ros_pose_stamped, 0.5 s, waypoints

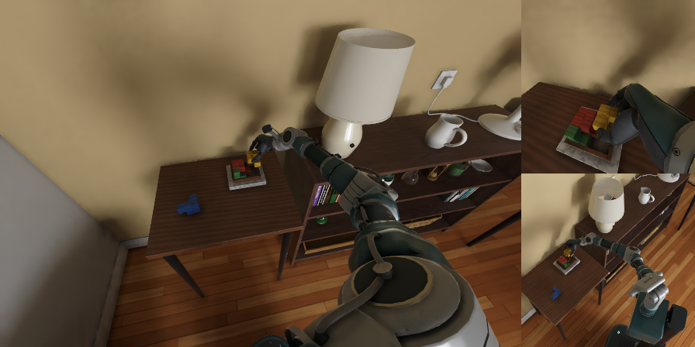R 679 -391 111, 24 57 -78, 93 -38 1, 30, tips 14 16 124, 15 77 125, 6 45 62, -10 42 56, -22 41 51. Base. Head -34 47. Camera 120 -51 700, 56 -38 -73, -56 -83 0
pose: {position: {x: 0.6791, y: -0.3908, z: 0.1112}, orientation: {x: -0.783, y: -0.527, z: -0.276, w: 0.180}}
gripper: {position: 0.0300}
thumb: {thumb_x: 0.0145, thumb_y: 0.0158, thumb_z: 0.1242}
index: {index_x: 0.0146, index_y: 0.0769, index_z: 0.1254}
middle: {middle_x: 0.0061, middle_y: 0.0447, middle_z: 0.0624}
ring: {ring_x: -0.0098, ring_y: 0.0420, ring_z: 0.0561}
little: {little_x: -0.0216, little_y: 0.0414, little_z: 0.0513}
base: {forward: 0.0000, left: 0.0000, turn_left: 0.000}
head: {pan: -0.600, tilt: 0.819}

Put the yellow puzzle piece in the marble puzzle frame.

pose: {position: {x: 0.6842, y: -0.3828, z: 0.1060}, orientation: {x: -0.783, y: -0.528, z: -0.276, w: 0.180}}
gripper: {position: 0.0153}
thumb: {thumb_x: 0.0160, thumb_y: 0.0293, thumb_z: 0.1222}
index: {index_x: 0.0170, index_y: 0.0630, index_z: 0.1234}
middle: {middle_x: 0.0060, middle_y: 0.0448, middle_z: 0.0632}
ring: {ring_x: -0.0099, ring_y: 0.0415, ring_z: 0.0567}
little: {little_x: -0.0212, little_y: 0.0414, little_z: 0.0512}
base: {forward: -0.0001, left: 0.0001, turn_left: 0.000}
